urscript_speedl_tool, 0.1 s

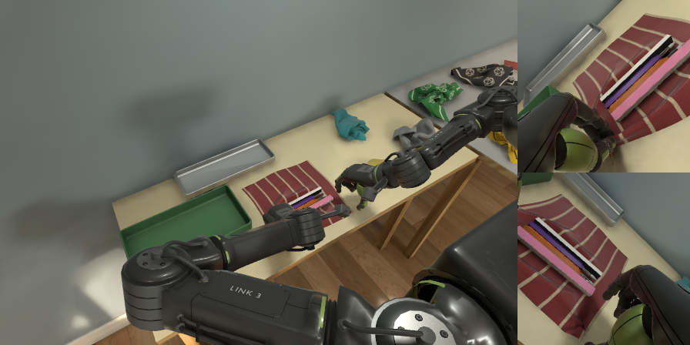R 238 684 529, -1 100 1, -61 -1 79, 39, tips 15 10 124, 15 84 125, 6 44 74, -10 41 66, -21 39 60. L 55 711 434, 0 100 1, 38 1 -93, 0, tips 21 -49 121, 22 -60 126, 6 -44 120, -11 -43 56, -22 -41 51. Base. Camera 1515, -2 74 68, 100 2 0

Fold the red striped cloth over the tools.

speedl(in_tool([0.000, 0.000, 0.000, 0.00, 0.00, 0.00]), a=5) # right
rq_move(192) # right
set_thumb([0.001, 0.021, 0.001]) # right
set_index([0.001, -0.032, 0.000]) # right
set_middle([0.000, 0.000, 0.000]) # right
set_ring([0.000, 0.000, 0.000]) # right
set_little([0.000, 0.000, 0.000]) # right
speedl(in_tool([0.000, 0.000, 0.000, 0.00, 0.00, 0.00]), a=5) # left
rq_move(255) # left
set_thumb([0.000, 0.000, 0.000]) # left
set_index([0.000, 0.000, 0.000]) # left
set_middle([0.000, 0.000, 0.000]) # left
set_ring([0.000, 0.000, 0.000]) # left
set_little([0.000, 0.000, 0.000]) # left
set_base([0.000, 0.000, 0.00])
